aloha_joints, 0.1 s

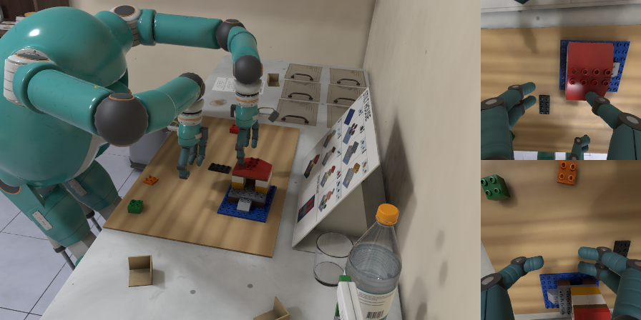R joints 110 56 -82 123 88 -81 2, 397 -87 80, 1 -1 -100, 2 100 -1, 46, tips 0 -32 130, 12 31 131, -12 31 130. L joints 111 35 -73 85 -92 93 -19, 523 0 114, 2 4 -100, -3 -100 -4, 76, tips 0 47 144, 12 -47 147, -12 -46 146. Torso joints 384. Base. Camera 738 -1040 739, -18 83 -52, 97 24 4
[1.945, 0.616, -1.266, 1.476, -1.611, 1.617, -0.324, 0.60, 0.000, 0.047, 0.144, 0.012, -0.047, 0.147, -0.012, -0.046, 0.146, 1.920, 0.984, -1.435, 2.150, 1.544, -1.412, 0.043, 0.36, 0.000, -0.032, 0.130, 0.012, 0.031, 0.131, -0.012, 0.031, 0.130, 0.384, 0.000, 0.000, 0.000]

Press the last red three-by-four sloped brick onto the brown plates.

[1.943, 0.567, -1.312, 1.407, -1.632, 1.643, -0.325, 0.63, 0.000, 0.050, 0.147, 0.012, -0.047, 0.146, -0.012, -0.047, 0.146, 1.922, 0.987, -1.433, 2.141, 1.550, -1.412, 0.032, 0.36, 0.000, -0.032, 0.130, 0.012, 0.031, 0.131, -0.012, 0.031, 0.130, 0.383, 0.000, 0.000, 0.000]
